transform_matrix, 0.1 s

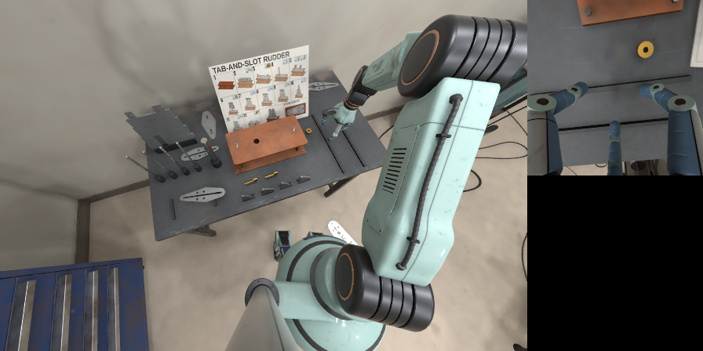R 531 -72 836, -3 10 -99, 96 -27 -6, 78, tips 0 -51 147, 40 23 147, -38 22 147. Base. Camera 29 213 1499, 37 2 -93, 5 -100 0
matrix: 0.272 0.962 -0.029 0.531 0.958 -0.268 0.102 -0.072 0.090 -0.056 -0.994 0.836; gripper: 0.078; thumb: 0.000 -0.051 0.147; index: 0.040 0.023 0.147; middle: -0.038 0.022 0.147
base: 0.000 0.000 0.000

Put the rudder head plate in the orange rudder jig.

matrix: 0.211 0.977 -0.014 0.551 0.976 -0.210 0.049 -0.020 0.045 -0.024 -0.999 0.830; gripper: 0.058; thumb: 0.000 -0.040 0.147; index: 0.029 0.017 0.147; middle: -0.027 0.016 0.147
